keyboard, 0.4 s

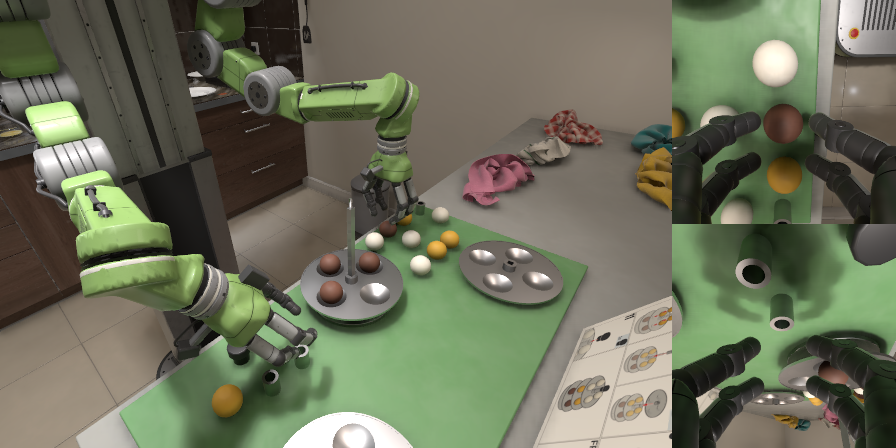R -77 410 349, 53 79 31, -51 0 86, 34, tips 18 -25 147, 18 25 147, -18 26 147, -18 -25 147. L 105 424 696, 0 100 0, -70 0 71, 36, tips 19 26 146, 18 -26 146, -18 -26 146, -18 26 146. Base. Camera 503, -2 55 84, 100 3 0

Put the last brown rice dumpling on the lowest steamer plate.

R> x1 L> d1 f34 w1 x1 thumb 0 -1 0 ring 0 -1 0
